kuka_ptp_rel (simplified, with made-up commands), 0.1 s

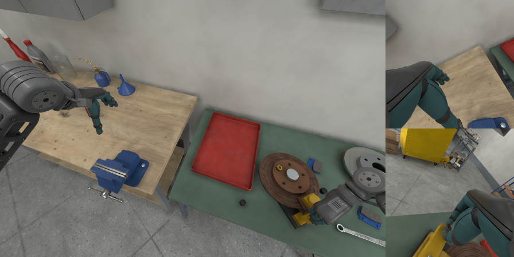R joints 5 68 -14 95 100 -99 -113, 358 -435 124, 1 -1 -100, -57 82 -1, 3, tips 15 34 124, 16 60 125, 7 44 63, -10 42 56. L joints 58 58 -36 112 59 -92 37, 557 308 397, 0 0 -100, -100 0 0, 96, tips 15 12 123, 21 -106 124, 4 -106 125, -13 -107 122. Torso joints 441. Base. Camera 235 5 778, 61 4 -79, 7 -100 0

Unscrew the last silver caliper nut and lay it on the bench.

R: PTP_REL {A1 -0.19, A2 0.58, A3 0.65, A4 0.69, A5 0.77, A6 -0.13, A7 0.89}
R: GRIP(0.0)
